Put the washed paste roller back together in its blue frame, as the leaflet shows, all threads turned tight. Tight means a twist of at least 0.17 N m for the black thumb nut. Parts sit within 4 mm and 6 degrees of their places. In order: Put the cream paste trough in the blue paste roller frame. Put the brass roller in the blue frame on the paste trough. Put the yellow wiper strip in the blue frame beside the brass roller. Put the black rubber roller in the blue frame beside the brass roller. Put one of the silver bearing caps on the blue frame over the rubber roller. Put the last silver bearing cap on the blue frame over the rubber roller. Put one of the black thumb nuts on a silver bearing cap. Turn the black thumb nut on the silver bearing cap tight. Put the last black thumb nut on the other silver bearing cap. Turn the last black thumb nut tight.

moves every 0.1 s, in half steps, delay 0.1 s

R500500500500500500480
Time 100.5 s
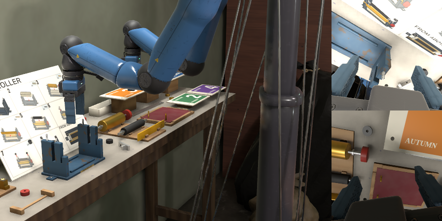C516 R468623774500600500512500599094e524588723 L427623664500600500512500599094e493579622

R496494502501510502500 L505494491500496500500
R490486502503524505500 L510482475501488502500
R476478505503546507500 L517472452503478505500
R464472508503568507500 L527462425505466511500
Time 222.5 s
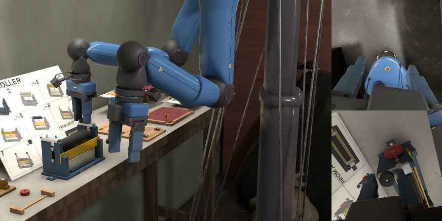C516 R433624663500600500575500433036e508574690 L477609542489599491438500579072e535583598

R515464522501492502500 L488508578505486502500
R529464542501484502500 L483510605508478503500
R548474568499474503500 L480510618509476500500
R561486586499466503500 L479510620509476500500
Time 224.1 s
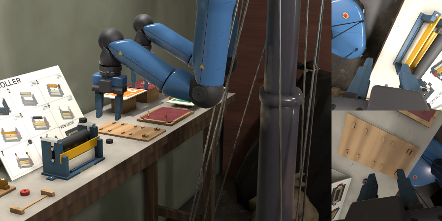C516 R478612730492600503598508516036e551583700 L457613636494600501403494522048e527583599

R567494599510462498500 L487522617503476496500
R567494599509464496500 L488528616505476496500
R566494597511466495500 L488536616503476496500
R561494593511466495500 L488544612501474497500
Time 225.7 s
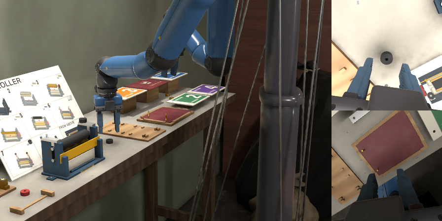C516 R503609768492599511579500561036e547583700 L450645698500600500404500471048e498565638

L499520498
L499530498
L500534500
L500528500503500501500
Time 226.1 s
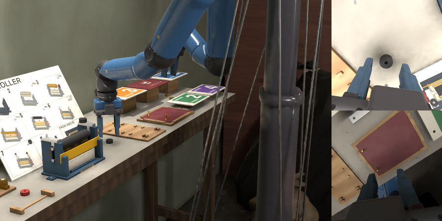C516 R503609769492599511579500561036e547583700 L450650697500600499404500471048e497564639

L500520500
L500510500
hold
hold
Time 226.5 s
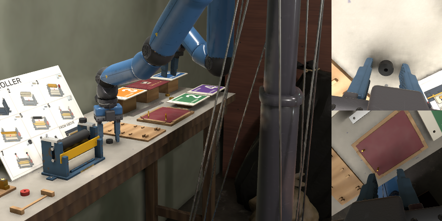C516 R503609769492599511579500561036e547583700 L450655697500600500404500471048e496562641

L502500499500500500460
L500500500500500500460
L500498500500500500460
L500498500500500500460
hold
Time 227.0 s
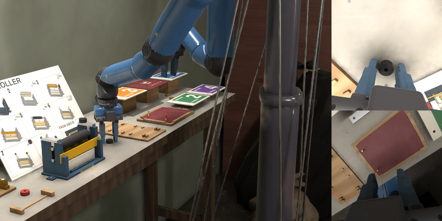C516 R503609769492599511579500561036e547583700 L450654698500600501404500471027e496562641

hold
hold
L500492500
L499480498500498500500
L497456488500492500500
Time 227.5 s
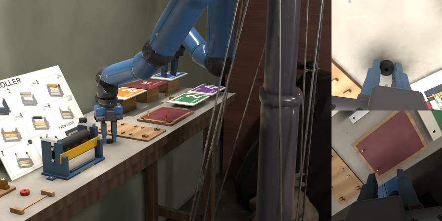C516 R503609769492599511579500561036e547583700 L450654698500600501404500471024e496563640

L494430474500486500500
L491412458500480500500
L485402445497476499500
L479404437497474499500
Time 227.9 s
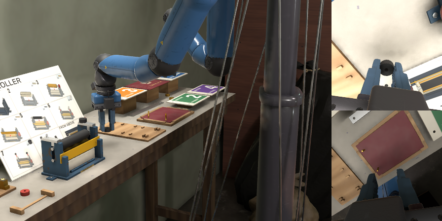C516 R503610769492599511579500561036e547583700 L449640692499600501408500461024e501570632

L469412430499472498500
L462422423499472498500
L454432416497472499500
L448446409497474499500
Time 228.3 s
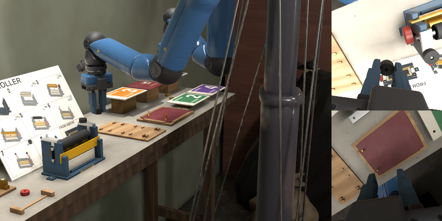C516 R503609769492599511579500561036e547583700 L443620677500600501418500443024e502573624

L446458404497474499500
L441472399497472499500
L439486398500472500500
L439500398500474500500
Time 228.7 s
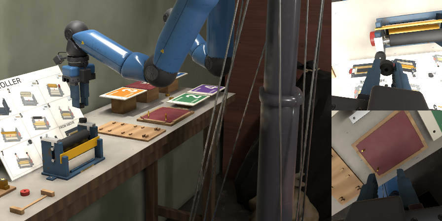C516 R503609769492599511579500561036e547583700 L431610656500600500431500427024e497573617

L441512399498474501500
L446526404498474501500
L451536410498476501500
L464534433498482501500
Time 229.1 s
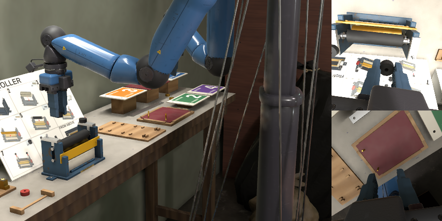C516 R503609769492599511579500561036e547583700 L418613634501600500447501415024e492572610

L478526457500488500500
L491514480
hold
hold
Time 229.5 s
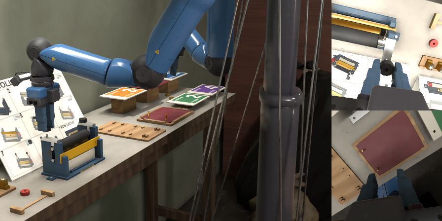C516 R503609768492599511579500561036e547583700 L412619624501600500456501410024e489571606

hold
L500500500
L500502500
L500504500
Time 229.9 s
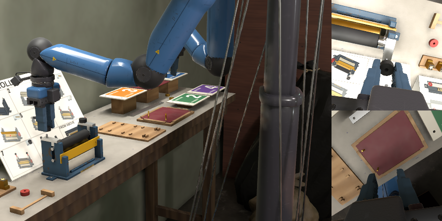C516 R503609769492599511579500561036e547583700 L413619624501600500456500410024e489572606

L501506502
L501510502
L501512502
L500510500
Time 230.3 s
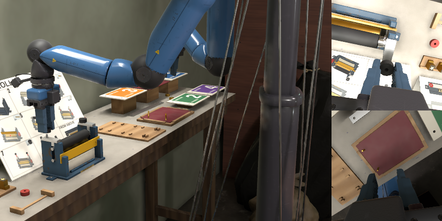C516 R503609769492599511579500561036e547583700 L413620624501600500456501410024e489572606

L500510500
L502510499
L502508499
L500506500
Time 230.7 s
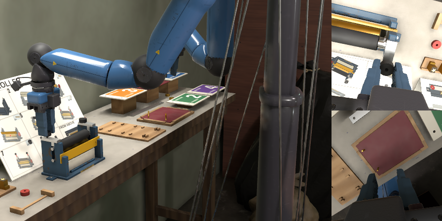C516 R503609769492599511579500561036e547583700 L413623624501600500456500410024e490572606

hold
hold
L502502499500530500500
L502502499500562500500
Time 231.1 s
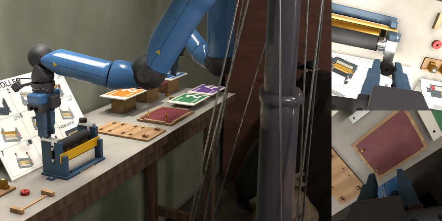C516 R503609769492599511579500561036e547583700 L412623624501600500456500410024e490572606

L502502499500588500500
L502502499498606501500
L502502499498614501500
L500502500500618500500
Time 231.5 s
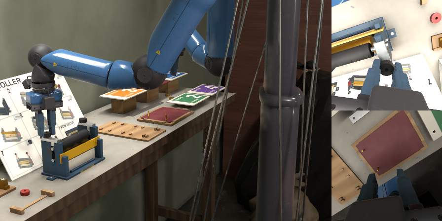C516 R503609769492599511579500561036e547583700 L413623624500600500412500453024e490572606

L500502500500618500500
L499502498500616500500
L499502498500616500500
L499502498500616500500
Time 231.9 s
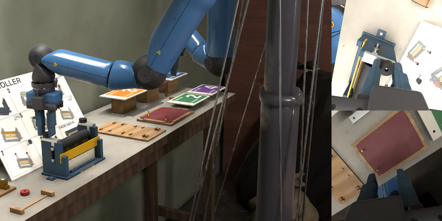C516 R503609769492599511579500561036e547583700 L413623624500600500408500539023e490572606

L499502498498616501500
L499502498498618501500
L500502500500618500500
L498502501500616500500
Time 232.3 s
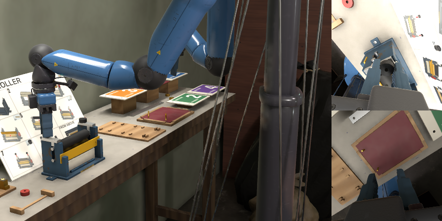C516 R503609769492599511579500561036e547583700 L413624624500600500472500596023e490572606

L498502501500616500500
L498502501500618500500
L498502501500618500500
L498502501500616500500
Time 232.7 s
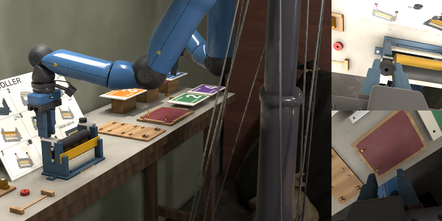C516 R503609768492599511579500561036e547583700 L413624624500600500557500582023e490572606

L498502501500616500500
L498502501500616500500
L500502500501618502500
L501502502501616502500
